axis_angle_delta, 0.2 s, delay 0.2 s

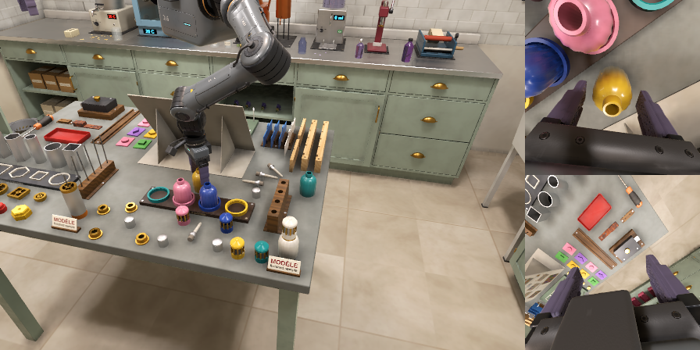R 425 -459 493, 0 0 -100, 0 -100 0, 94. L 263 302 61, 0 0 -100, -22 -98 0, 72. Base. Camera 768 1131 751, -56 -58 -59, -72 69 0

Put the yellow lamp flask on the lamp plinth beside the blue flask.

left position: 0.0 0.0 -1.1; gripper: 4.8
base: 0.0 0.0 0.0
